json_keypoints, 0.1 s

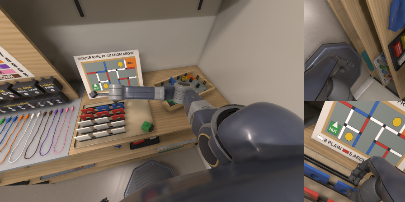R 552 11 945, 5 20 -98, 98 -22 0, 16, tips 15 32 124, 23 63 126, 6 62 125, -10 40 66, -21 39 59. L 98 251 686, 6 -99 -14, -40 -15 90, 96, tips 15 12 123, 21 -106 124, 4 -106 125, -13 -107 122, -28 -104 102. Base. Head -25 52. Camera 100 -31 1466, 55 -26 -79, -42 -91 0
{"right": {"points": [546.3, -13.0, 1062.5, 534.5, 15.0, 945.0, 569.5, 7.1, 945.1], "thumb": [15.0, 31.5, 124.2], "index": [23.3, 62.7, 125.6], "middle": [6.5, 62.1, 125.2], "ring": [-9.6, 40.0, 65.7], "little": [-21.0, 39.4, 59.1]}, "left": {"points": [90.5, 369.6, 702.4, 75.0, 242.2, 738.2, 121.5, 259.9, 633.4], "thumb": [15.0, 12.0, 123.1], "index": [21.1, -105.7, 124.2], "middle": [4.0, -106.2, 125.3], "ring": [-12.6, -106.9, 121.5], "little": [-28.2, -104.4, 102.2]}, "base": [0.0, 0.0, 0.000], "head": [-0.435, 0.913]}

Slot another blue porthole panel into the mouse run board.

{"right": {"points": [546.2, -12.9, 1057.7, 535.4, 14.8, 940.2, 568.2, 7.4, 940.2], "thumb": [15.0, 33.9, 124.2], "index": [23.3, 59.8, 125.6], "middle": [6.5, 59.6, 125.2], "little": [-21.6, 39.5, 58.5]}, "left": {"points": [90.6, 369.7, 702.4, 75.1, 242.3, 738.2, 121.7, 259.9, 633.4]}, "base": [0.0, 0.1, 0.000]}
